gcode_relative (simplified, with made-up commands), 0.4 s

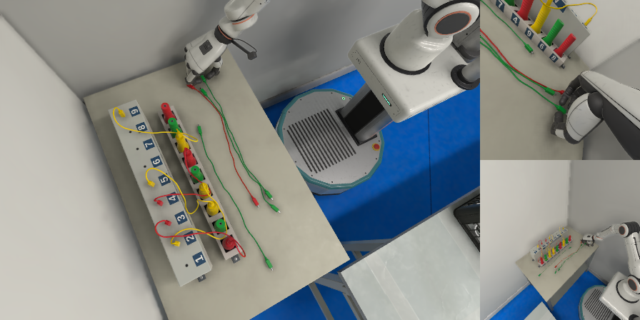R 643 -303 -2, 3 -11 -99, 100 7 2, 8, tips 24 46 154, 25 88 156, 9 62 106, -14 57 93, -30 55 85. Base. Camera 849 273 891, -20 -25 -95, -89 45 7

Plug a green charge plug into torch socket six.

G91 G1 X0.2 Y-0.3 Z-0.9 A0.0 B0.0 C0.0 S1.2
M100 (thumb) -0.7 4.0 -0.1
M100 (index) -0.1 -5.4 -0.2
